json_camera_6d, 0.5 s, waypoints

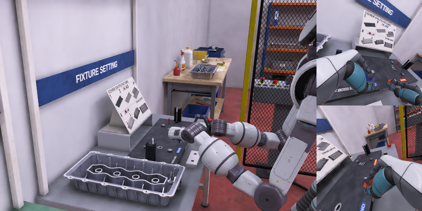R 191 186 1840, -77 50 40, 28 -29 91, 13, tips 21 34 153, 23 79 155, 9 56 78. L 126 182 1693, 26 36 90, 94 10 -31, 18, tips 21 -32 153, 23 -86 154, 9 -56 79. Base. Camera 832, 1 -95 -30
{"right": {"position": [0.191, 0.186, 1.840], "rotation": [-0.572, -0.816, -0.080, 0.285, -0.288, 0.914], "gripper": 0.013, "thumb": [0.021, 0.034, 0.153], "index": [0.023, 0.079, 0.155], "middle": [0.009, 0.056, 0.078]}, "left": {"position": [0.126, 0.182, 1.693], "rotation": [0.202, -0.929, 0.311, 0.944, 0.100, -0.314], "gripper": 0.018, "thumb": [0.021, -0.032, 0.153], "index": [0.023, -0.086, 0.154], "middle": [0.009, -0.056, 0.079]}, "base": [0.000, 0.000, 0.000]}

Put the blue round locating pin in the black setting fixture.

{"right": {"position": [0.150, 0.146, 1.956], "rotation": [-0.572, -0.817, -0.080, 0.284, -0.289, 0.914], "gripper": 0.000, "thumb": [0.024, 0.049, 0.149], "index": [0.025, 0.063, 0.151], "middle": [0.009, 0.056, 0.078]}, "left": {"position": [0.037, 0.180, 1.776], "rotation": [0.110, -0.936, 0.335, 0.986, 0.061, -0.154], "gripper": 0.003, "thumb": [0.023, -0.044, 0.150], "index": [0.024, -0.075, 0.152], "middle": [0.009, -0.056, 0.079]}, "base": [0.000, 0.000, 0.000]}
